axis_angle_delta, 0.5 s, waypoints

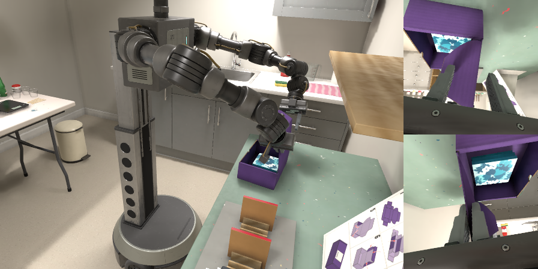R 637 -190 1025, 15 70 -70, -99 11 -11, 6. L 651 37 1025, 1 -71 -70, 98 -12 13, 50. Base. Camera 651 -1079 1491, -30 84 -45, 93 36 5

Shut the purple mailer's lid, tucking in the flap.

right position: 0.1 0.0 -0.1; rotation: -0.28 0.11 -0.95 0.3; gripper: 0.6
left position: -0.4 -4.0 0.0; rotation: -0.56 0.82 -0.12 0.2; gripper: 3.6
base: 0.0 0.0 0.0
